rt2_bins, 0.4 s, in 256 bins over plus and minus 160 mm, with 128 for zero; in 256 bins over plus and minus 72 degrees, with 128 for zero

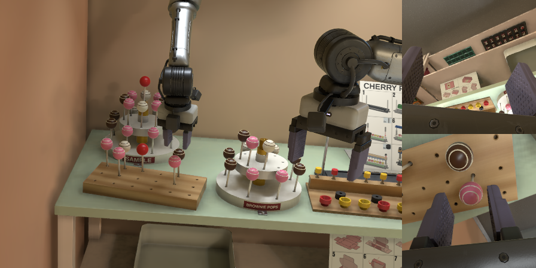R 230 -457 153, -16 -6 -98, -36 93 1, 40. L 561 100 366, 0 0 -100, 0 -100 0, 94. Base. Camera 1417 456 724, -77 -54 -34, -60 80 8

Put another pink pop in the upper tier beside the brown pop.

0 128 128 120 128 128 126 146 128 128 128 128 128 128 0 128 128 128
